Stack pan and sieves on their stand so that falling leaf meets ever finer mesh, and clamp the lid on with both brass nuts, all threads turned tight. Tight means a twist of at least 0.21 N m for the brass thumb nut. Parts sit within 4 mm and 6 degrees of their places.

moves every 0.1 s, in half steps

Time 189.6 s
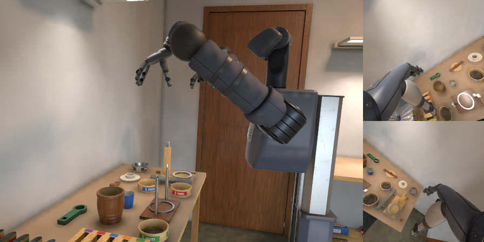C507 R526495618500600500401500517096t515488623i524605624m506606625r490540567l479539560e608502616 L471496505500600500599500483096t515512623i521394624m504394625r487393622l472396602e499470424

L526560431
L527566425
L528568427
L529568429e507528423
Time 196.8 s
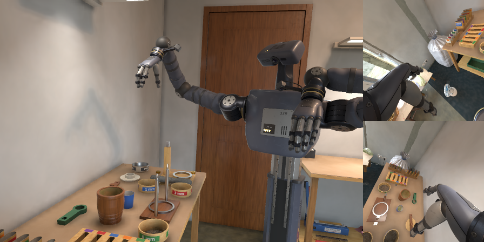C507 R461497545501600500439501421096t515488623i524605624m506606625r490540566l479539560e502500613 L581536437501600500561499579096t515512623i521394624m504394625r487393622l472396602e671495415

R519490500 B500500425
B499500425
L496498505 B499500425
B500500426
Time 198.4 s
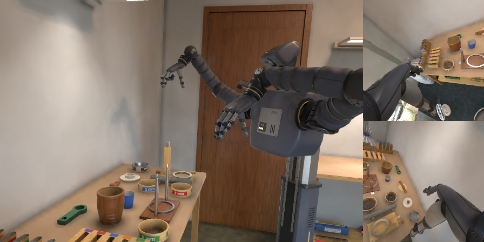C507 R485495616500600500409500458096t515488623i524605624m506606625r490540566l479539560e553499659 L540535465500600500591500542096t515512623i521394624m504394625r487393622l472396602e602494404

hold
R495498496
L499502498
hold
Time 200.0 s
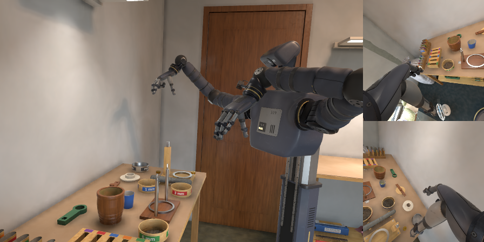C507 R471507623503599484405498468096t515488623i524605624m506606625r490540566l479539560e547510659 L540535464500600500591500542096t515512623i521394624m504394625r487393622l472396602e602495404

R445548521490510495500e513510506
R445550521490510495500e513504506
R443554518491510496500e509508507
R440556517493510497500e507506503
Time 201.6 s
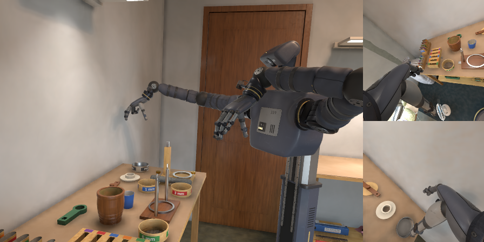C507 R429547641503599487400503496096t515488623i524605624m506606625r490540566l479539560e527514648 L540535464500600500591500542096t515512623i521394624m504394625r487393622l472396602e603494404

R477512528513506502500e508492505
R479508527513506502500e510494505
R481506523513506502500e511494507
R483502522511506503500e513496511
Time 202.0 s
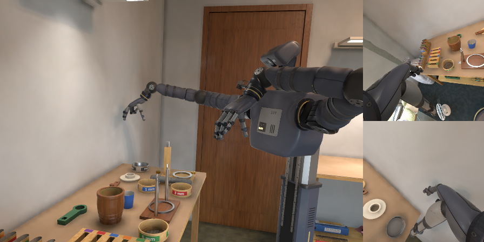C507 R426548647501600496400501501096t515488623i524605624m506606625r490540566l479539560e525511646 L540535464500600500591500542096t515512623i521394624m504394625r487393622l472396602e603494404

R485500518508504502500e519500512
R489502513505502501500e517500513
R493502509
R495502503
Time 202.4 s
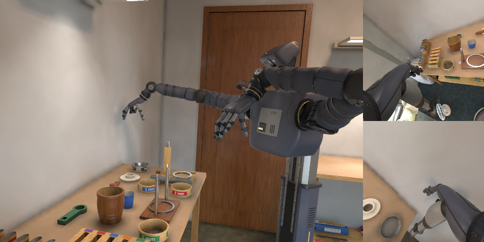C507 R425548650500600500400500503096t515488623i524605624m506606625r490540566l479539560e524510645 L540535464500600500591500542096t515512623i521394624m504394625r487393622l472396602e603495404

hold
hold
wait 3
R491504501
R491506501
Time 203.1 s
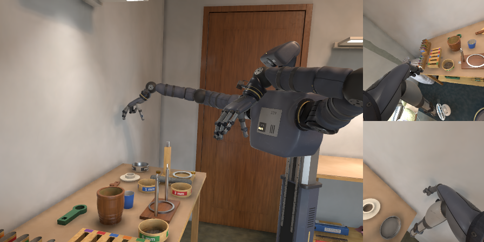C507 R424548650500600500400500503096t515488623i524605624m506606625r490540566l479539560e524510645 L540535464500600500591500542096t515512623i521394624m504394625r487393622l472396602e603495404

hold
hold
hold
R496518500t500508501i500489501m500492500
R496540500t500512501i500485501m500488500
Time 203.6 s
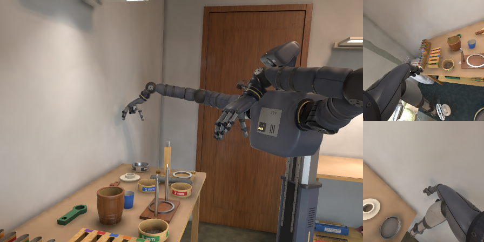C507 R424549650500600500400500503096t515489623i524603625m506605625r490540566l479539560e524510645 L540535464500600500591500542096t515512623i521394624m504394625r487393622l472396602e603495404

R496560500t500512501i500487500m500488500
R496574500t500512500i500489500m500488500
R495584499t500513500i500488500m500488500
R494586501t500513500i500487500m500488500
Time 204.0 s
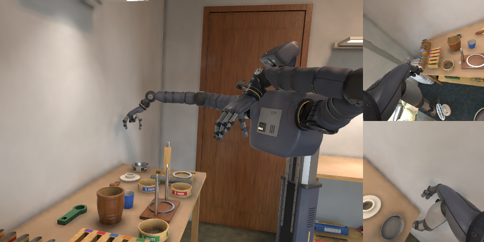C507 R424564650500600500400500503066t515506624i524585625m506588625r490540566l479539560e524514646 L540535464500600500591500542096t515512623i521394624m504394625r487393622l472396602e603495404

R496586500t500512500i500488500m500488500
R496586500t500511500i500488500m500488500
R496588500t500510500i500495500m501488500e510512505
R494588501t500509500i500495500m501495500e504510502
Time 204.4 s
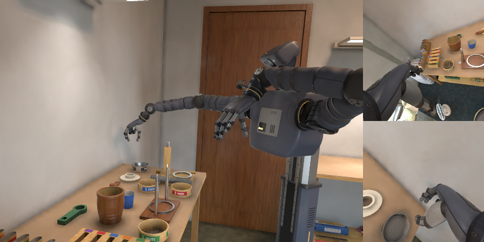C507 R424583650500600500400500503037t515520624i524571625m506573625r490540566l479539560e522518645 L540535464500600500591500542096t515512623i521394624m504394625r487393622l472396602e603494404

R494588501501502502500t500502500m500495500
R495588503t500503500
R495582503t500504499i499497499m500496499l500500499
R494578501t500502500i500499500m500499500
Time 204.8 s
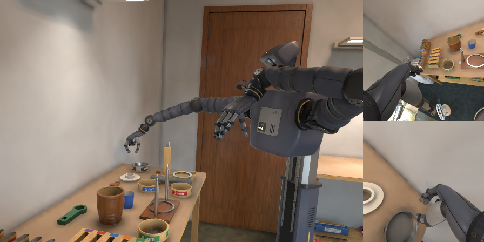C507 R424602650500600500400500503029t515524624i524568625m506569625r490540566l479539560e518524640 L540535464500600500591500542096t515512623i521394624m504394625r487393622l472396602e603494404

R492562502
R493544504
R495526503
hold
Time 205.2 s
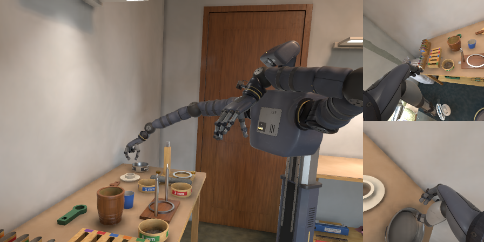C507 R424611650499600500400499503028t515525624i524568625m506568625r490540566l479539559e516530637 L540535464500600500591500542096t515512623i521394624m504394625r487393622l472396602e603494404

hold
hold
R494524501t500504500i500495500m500496500
R494542501t500505500m500495500
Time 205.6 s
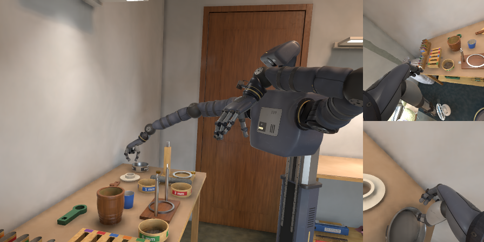C507 R424614650500600500400500503024t515527624i524566626m506567625r490540566l479539559e516532636 L540535464500600500591500542096t515512623i521394624m504394625r487393622l472396602e602494404

R491552501t500505500i500494500m500495500
R492554502t500505500i500494500m500495500
R492544502t500504500i500494500m500495500
R493530504t500504500i500494500m500495500
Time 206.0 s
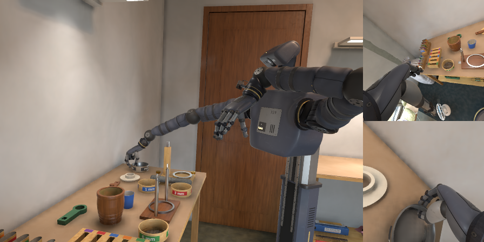C507 R424623650500600500400500503012t515532624i524558626m506560626r490540566l479539559e514540631 L540535464500600500591500542096t515512623i521394624m504394625r487393622l472396602e602494404

R493518504t500505500i500494500m500494500
R492510502t500505500i500494500m500494500
Rt500505500i500494500m500494500
Rt500505500m500494500
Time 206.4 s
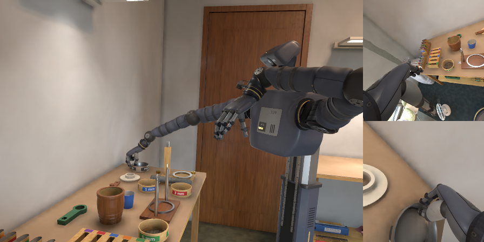C507 R424624650499600500400499503000t515537625i524552626m506553626r490540566l479539559e513542630 L540535464500600500591500542096t515512623i521394624m504394625r487393622l472396602e602494404

Rt500503500
Rt501512496i498493497m500495497r500500499
Rt503523489i496488494m499490493r500500497l501501498
Rt504532483i495484492m498486490
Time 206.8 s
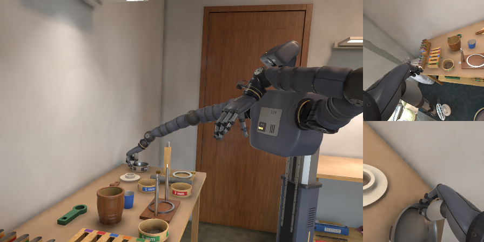C507 R424625650499600500400499503000t515540624i524551625m507551625r490540564l479539558e513542630 L540535464500600500591500542096t515512623i521394624m504394625r487393622l472396602e602494404

R492502502r500500497l501500497
R494492501t504530485i495483493m498486492r500500497l500500498
R494474501l500500498
R494460501r500500497l500500498e517440544
